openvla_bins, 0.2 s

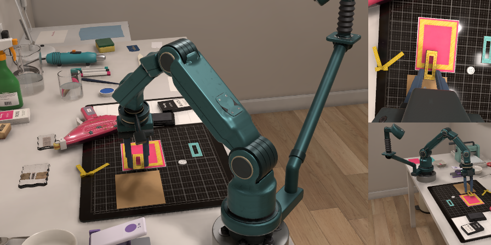R -113 96 1259, 0 76 66, 99 -8 10, 28. Camera 1442, -3 -89 -45

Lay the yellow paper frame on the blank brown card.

131 142 98 127 125 126 57
